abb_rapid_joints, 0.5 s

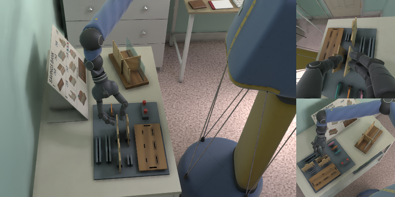R joints 80 1 -92 80 -70 18 153, 630 317 949, -40 34 -85, 89 35 -28, 17, tips 0 -20 177, 15 19 178, -15 19 178. Torso joints 794. Camera 465 1281 2110, 3 -69 -73, -99 -10 6
MoveAbsJ [80.5,1.3,-92.5,80.1,-70.1,18.5,152.7], vmax, fine, tool0;
g_MoveTo 16.8;
Set_thumb [0.0,-20.2,176.6];
Set_index [15.2,19.2,177.6];
Set_middle [-15.2,19.0,177.8];
Set_torso [794.1];

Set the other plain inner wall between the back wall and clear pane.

MoveAbsJ [80.5,0.5,-93.2,79.4,-69.7,18.6,153.1], vmax, fine, tool0;
g_MoveTo 16.6;
Set_thumb [0.0,-19.7,176.5];
Set_index [15.2,19.4,177.5];
Set_middle [-15.2,19.1,177.8];
Set_torso [792.2];
